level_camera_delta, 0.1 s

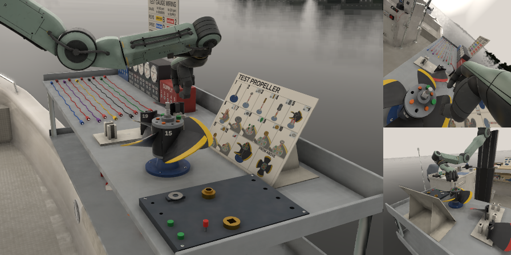R -31 343 1289, -5 99 12, -34 -13 93, 11, tips 22 35 129, 23 78 130, 8 53 90, -13 48 79. Base. Camera 1466, 0 33 94, 100 -1 0

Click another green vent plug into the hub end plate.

R500500500500500500501t500499500i500500500m500500500r500500500 B495500500
